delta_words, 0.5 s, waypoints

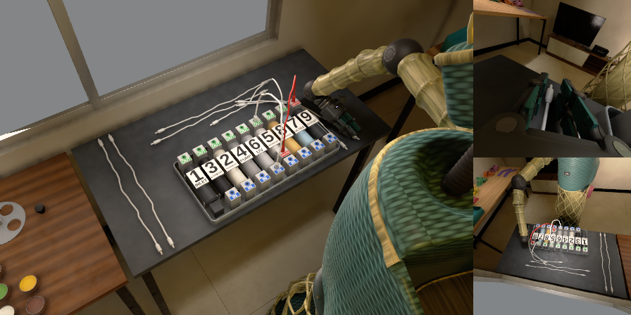R 501 1261 1031, 69 38 -61, -66 -1 -75, 26. Base. Camera 1295, 1 82 58, 100 -2 0

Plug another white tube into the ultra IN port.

R down 7 tipaway 0 close 26 B500500500
